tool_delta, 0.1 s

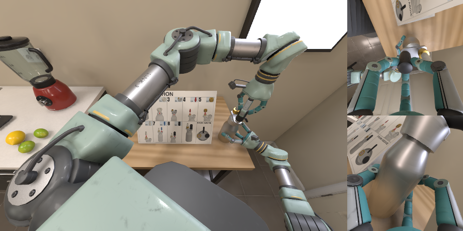R 315 531 396, -71 -3 70, 70 2 71, 62, tips 0 -63 146, 16 21 143, -18 22 143. L 302 351 350, 0 100 0, -28 0 96, 27, tips 0 22 146, 18 -12 146, -18 -10 146. Base. Head 33 47. Camera 1426, 0 73 68, 100 0 0

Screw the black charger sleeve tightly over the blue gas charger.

R495500499500499500485t501527499i497487497m495482498 L499500501499500580485t500487494i483512491m516507492 B500500500
